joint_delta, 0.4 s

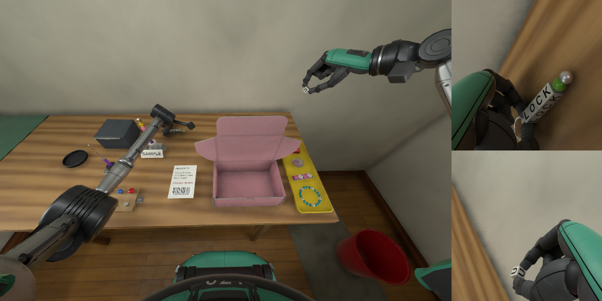R joints 40 55 -8 102 90 -64 -27, 579 -261 1038, 30 30 -90, 64 64 43, 3, tips 15 34 124, 16 59 125, 7 45 64, -10 42 57, -22 41 52. L joints 46 18 -30 68 -3 -67 17, 675 270 759, -1 42 -91, -100 0 0, 0, tips 17 -36 106, 19 -56 107, 7 -44 66, -10 -40 59, -21 -40 53. Torso joints 230. Base. Head -1 43. Camera 158 -2 1274, 61 -2 -79, -2 -100 0

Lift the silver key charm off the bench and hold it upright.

R501500500500500500500497t501507498i501494498m500500500r500499500l501499501 L501501501504502495497500t501495498i501505498m500499497r499498497l500498498 B500500500
